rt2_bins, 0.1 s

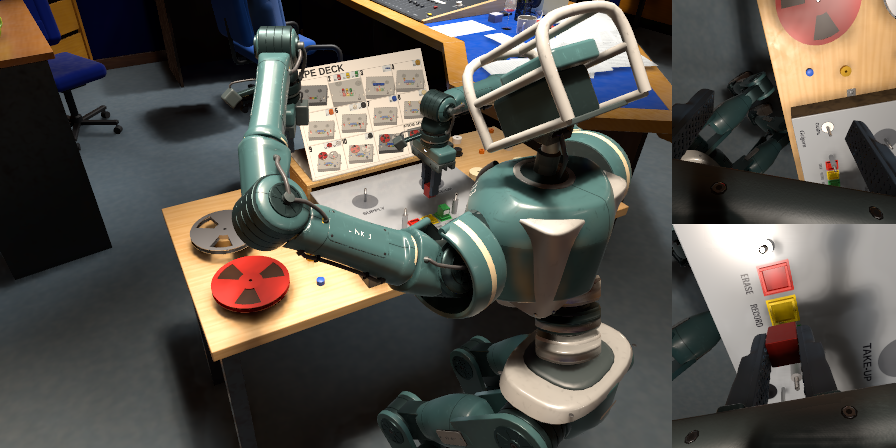R 340 -88 169, 0 -1 -100, 97 -26 0, 23. L 369 299 374, 0 1 -100, 76 -65 -1, 110. Base. Camera -332 768 838, 62 -52 -59, -65 -76 -2

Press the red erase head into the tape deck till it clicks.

0 130 136 122 128 128 127 254 128 128 128 128 128 128 0 128 128 128
